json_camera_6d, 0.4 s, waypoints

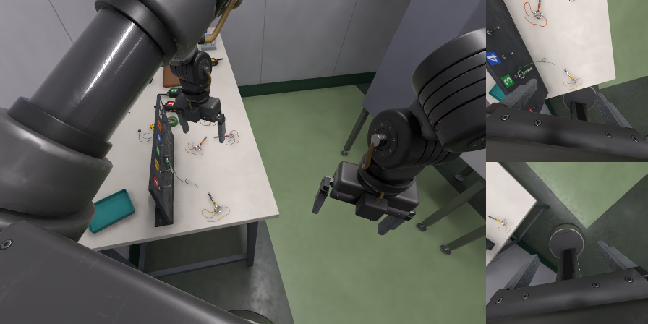R 202 105 425, 0 65 76, 94 27 -23, 110. L -118 -86 668, 0 65 76, 94 27 -23, 110. Base. Camera 744, 0 -64 -76
{"right": {"position": [0.202, 0.105, 0.425], "rotation": [0.354, -0.714, 0.604, 0.935, 0.271, -0.228], "gripper": 0.110}, "left": {"position": [-0.118, -0.086, 0.668], "rotation": [0.354, -0.714, 0.605, 0.935, 0.270, -0.228], "gripper": 0.110}, "base": [0.000, 0.000, 0.000]}

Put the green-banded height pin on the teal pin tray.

{"right": {"position": [0.201, 0.105, 0.425], "rotation": [0.354, -0.715, 0.603, 0.935, 0.270, -0.229], "gripper": 0.110}, "left": {"position": [-0.119, -0.086, 0.668], "rotation": [0.353, -0.715, 0.603, 0.935, 0.269, -0.229], "gripper": 0.110}, "base": [0.026, -0.002, -0.195]}
